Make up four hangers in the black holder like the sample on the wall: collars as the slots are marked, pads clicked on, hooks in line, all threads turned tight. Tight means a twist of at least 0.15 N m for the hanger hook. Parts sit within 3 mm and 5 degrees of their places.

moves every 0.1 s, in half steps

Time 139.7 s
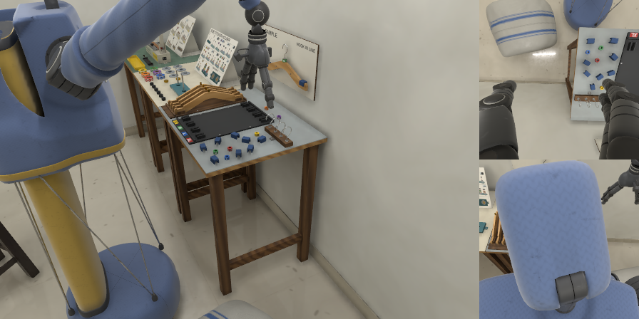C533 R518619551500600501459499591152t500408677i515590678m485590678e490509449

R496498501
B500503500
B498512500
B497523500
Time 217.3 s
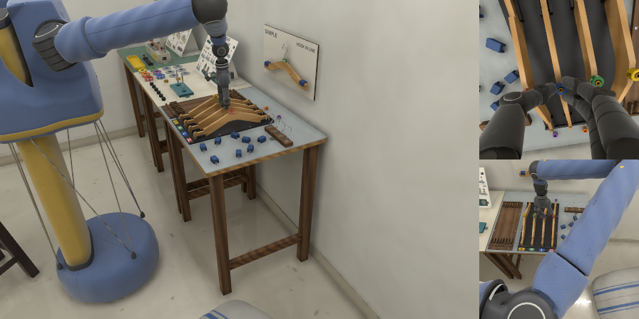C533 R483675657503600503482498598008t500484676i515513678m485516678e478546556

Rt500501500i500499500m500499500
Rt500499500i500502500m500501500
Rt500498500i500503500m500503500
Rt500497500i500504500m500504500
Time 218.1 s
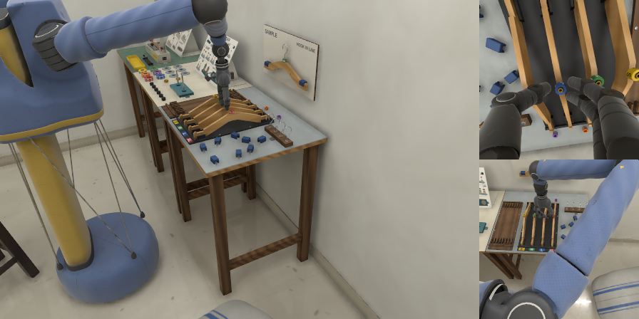C533 R483675657503600503482498598031t500473677i515526678m485526678e478546556

Ri500501500
R498482501
R498456501
R498436494500506500500e489466485
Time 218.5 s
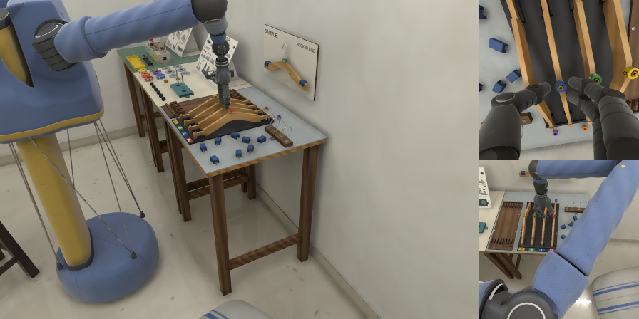C533 R483671657503600503482498598032t500472677i515527678m485526678e477544555

R501426485500514500500
R508434461498530501500
R518452435498550501500
R525474416497564503500e485504423
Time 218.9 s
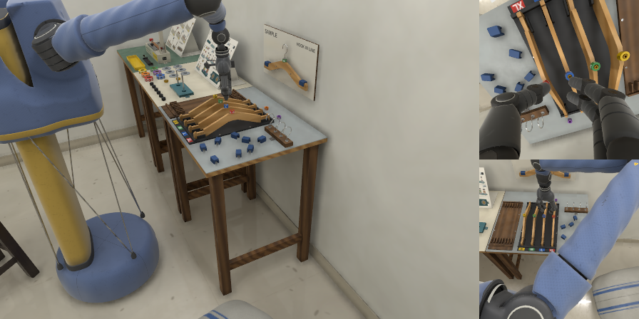C533 R485658649503600502505498600032t500472677i515527678m485526678e474538545

R525490411497570505500e485512423
R523512416499568503500e489528428
R520538422499562503500e492542431
R515562438499550503500e497546453
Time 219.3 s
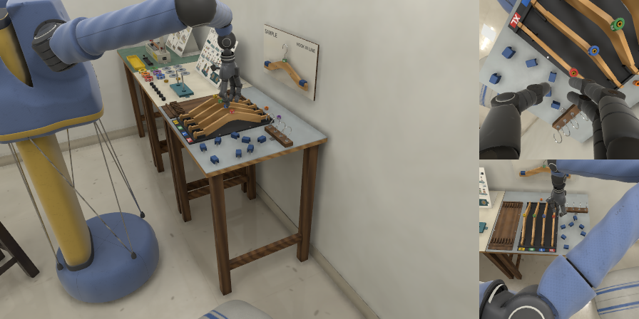C533 R491661630500600501552499585032t500472677i515527678m485526678e471543529

R510580461498532501500
R502586480498516501500
R498584494
R497572499e511540509
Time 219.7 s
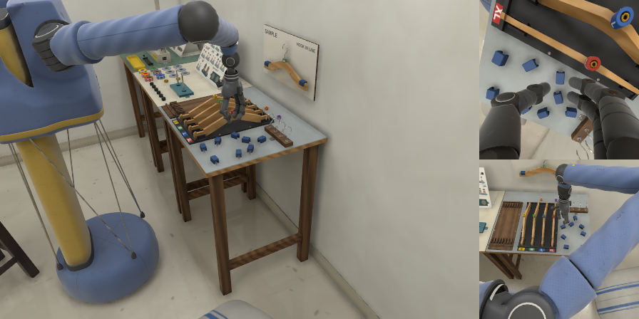C533 R492679624499600500565501576032t500472677i515527678m485526678e473554527

R496554501501500497500
R496532501
hold
hold
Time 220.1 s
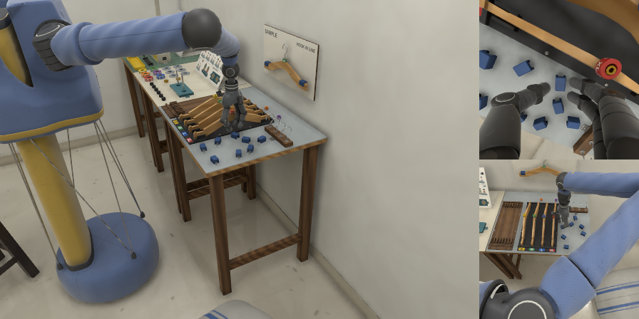C533 R492688624500600500565500576032t500472677i515527678m485526678e474558528

hold
hold
R502512499
R506526500
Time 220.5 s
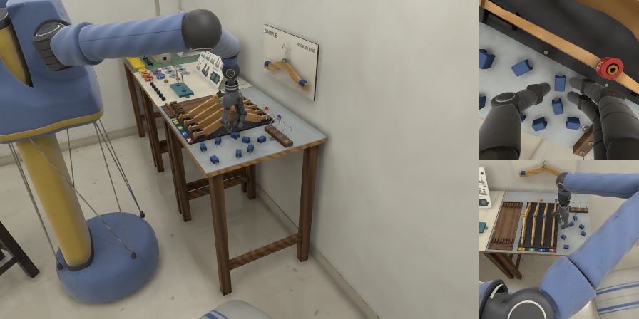C533 R493690624500600500565500576032t500472677i515527678m485526678e474558528

R504532499
R500530500
R498526501
R496522501
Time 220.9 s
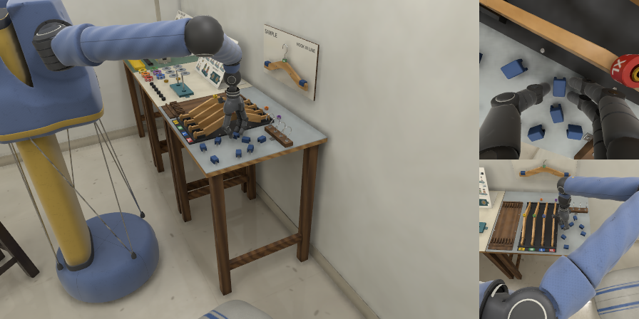C533 R494697624500600500565500576032t500472677i515527678m485526678e475563529

R497510503
hold
R498496501
hold
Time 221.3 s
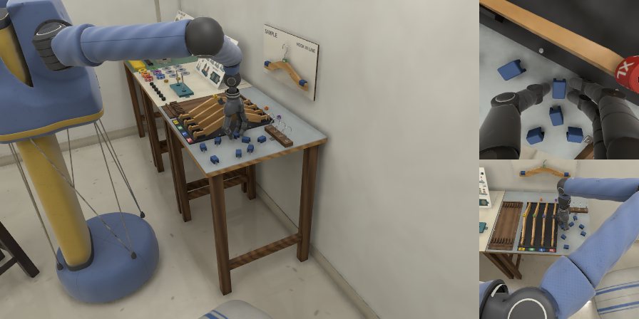C533 R494698624500600500565500576032t500472677i515527678m485526678e475564529

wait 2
Rt500505500i500495500m500495500
hold
Rt500505500i500495500m500495500
Rt500505500i500495500m500494500
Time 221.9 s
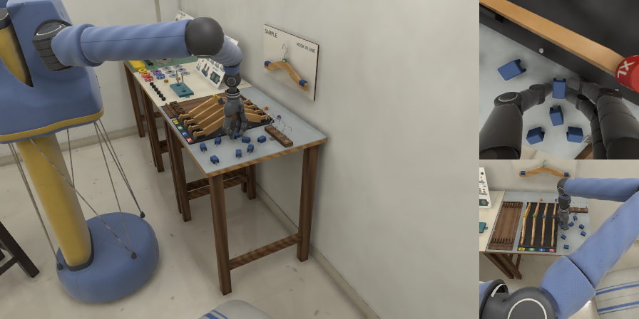C533 R494698624500600500565500576023t500477677i515522678m485522678e475564529

Rt500501500i500495500m500494500
Rt500504499i500497499m500497499
Rt500511496i500492497m500492497
Rt500519492i500488495m500488494
R498490501t500520491i500486494m500486494e499494504
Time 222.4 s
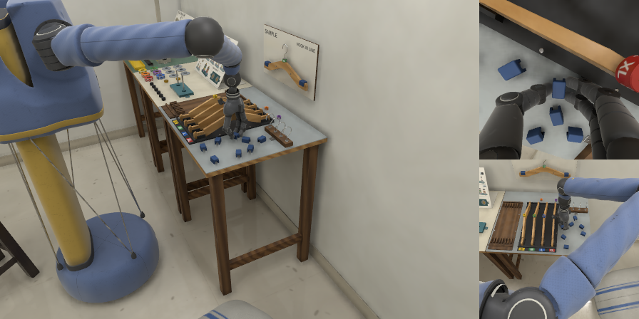C533 R494698624500600500565500576019t500479676i515520678m485520678e475564529

R498476501i500485494m500485494
R497460503t500519492
R496450501
R498434501
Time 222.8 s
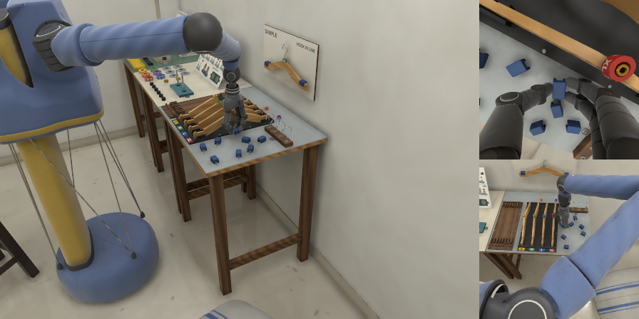C533 R493691624500600500565500576018t500479676i515520678m485520678e474560528

R499416503e490458489
R501404515498496501500e492444507
R503402535498486501500
R506424561497476499500
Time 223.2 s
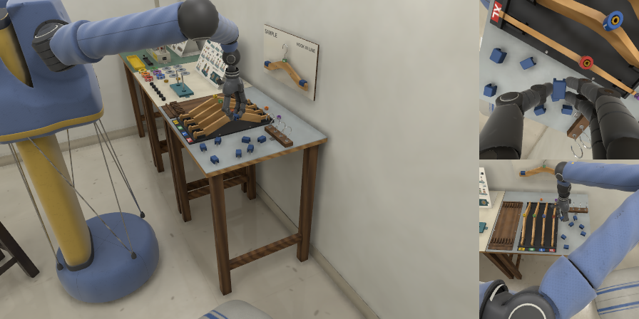C533 R494672627500600500561500579018t500479676i515520678m485520678e472549529

R510450587497466497500
R511482602497462497500e522480604
R511500608497460497500e521488613
R511508608499458496500e518498610
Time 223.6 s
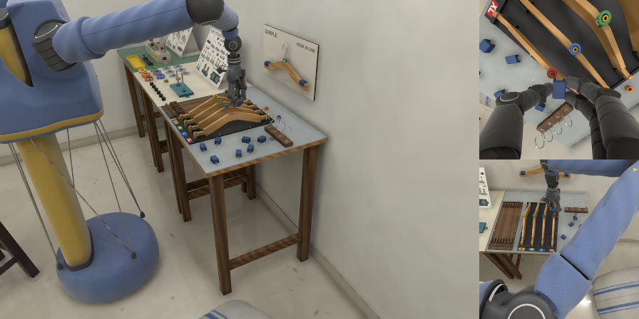C533 R497667647502600499538500592018t500479676i515520678m485520678e476543549

R513510608501458496500e514504605
R512510606501458496500e509504602
R510510606501458496500e505506604
R510510606500458494500e501508599
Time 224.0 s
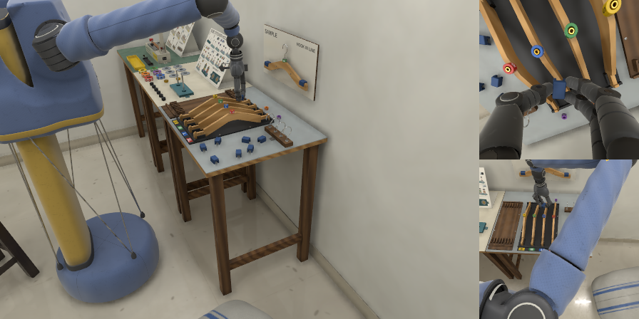C533 R500670670505600499508501600018t500479676i515520678m485520678e478543573

R513508608502458493500e499510597
R512512606503458495500e495510592
R512514606503458495500e492512596
R510522600503460495500e490520590
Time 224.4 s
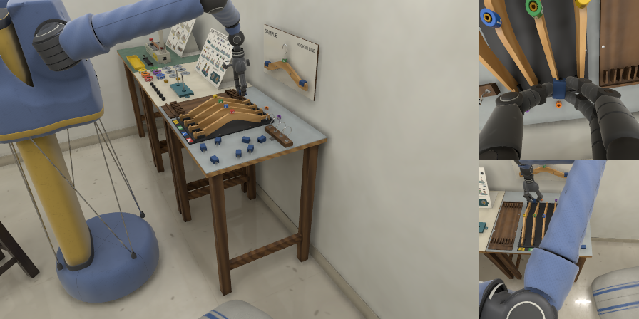C533 R504673693507600501476500597018t500479676i515520678m485520678e477544594

R510532587503466495500e491528581
R507542565503474497500e495536561
R504544537503486497500e499536536
R500534513503494497500
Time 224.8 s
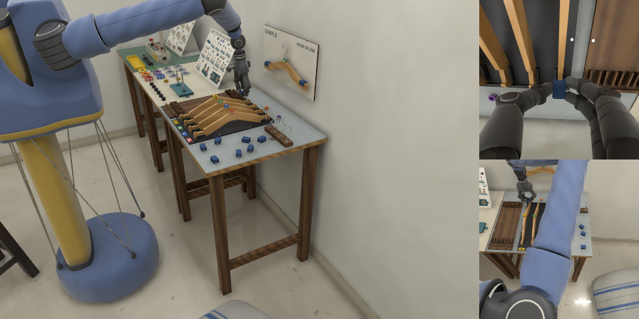C533 R506681708509600504458500591018t500479676i515520678m485520678e475550608

hold
hold
hold
R497498503
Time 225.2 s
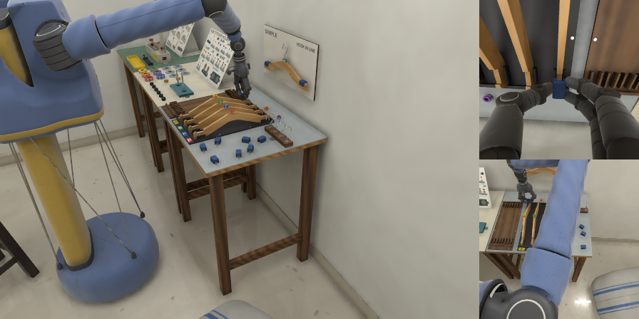C533 R506683708510599505457500590018t500479676i515520678m485520678e476551608

hold
R498498501
hold
R498498501
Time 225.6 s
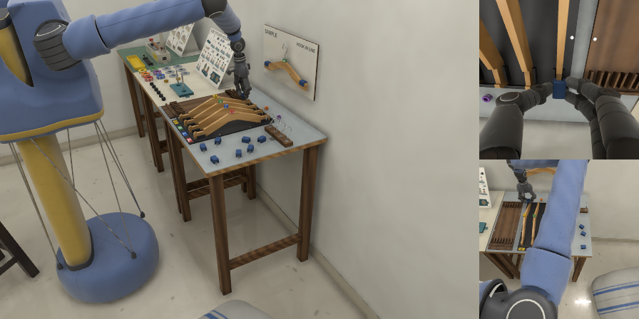C533 R506683708510599505457500590018t500479676i515520678m485520678e476551608

hold
hold
hold
R496502499
R496506499502498499500
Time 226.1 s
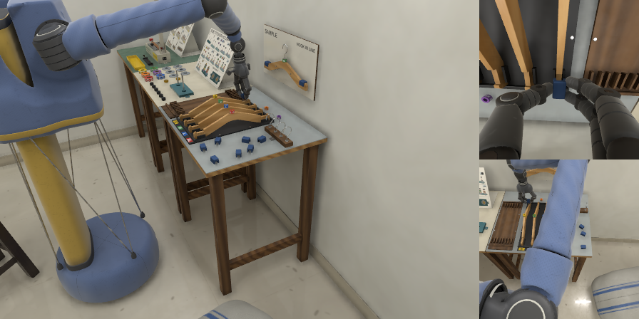C533 R506684708510599505457500590018t500479676i515520678m485520678e476551608

R496510499
R497512499
R498514501
R498514501
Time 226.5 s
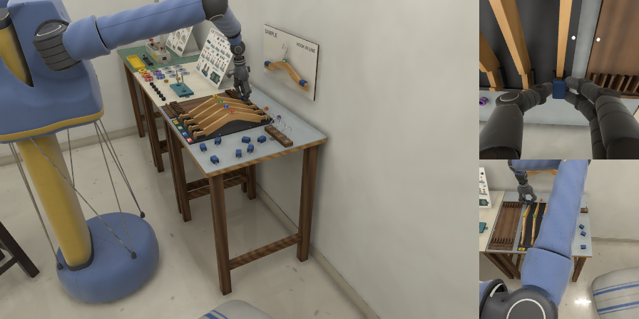C533 R506688708510599506456499590018t500479676i515520678m485520678e476553607

R496514501
R496512501
R496506499
R493502498501500502500
